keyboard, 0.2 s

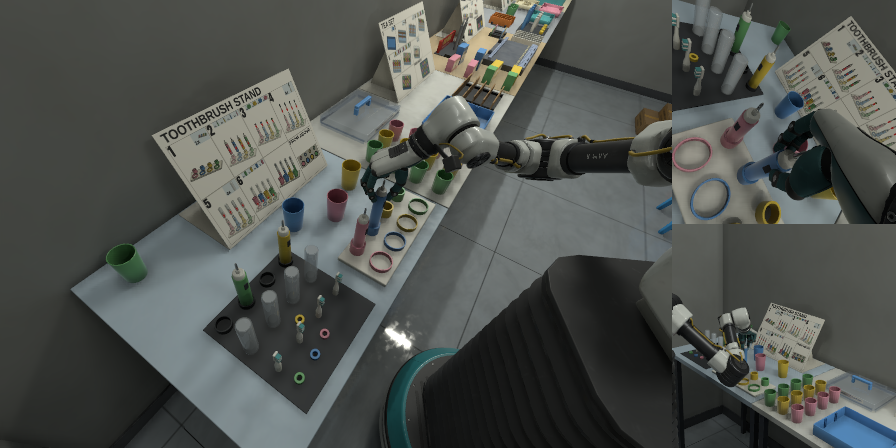R 144 501 524, -2 100 0, -100 -2 -1, 20, tips 15 28 124, 24 63 125, 6 64 125, -10 43 56, -22 42 51. Base. Camera 643, 6 76 65, 100 -8 0

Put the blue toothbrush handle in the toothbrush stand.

> d1 f5 x15
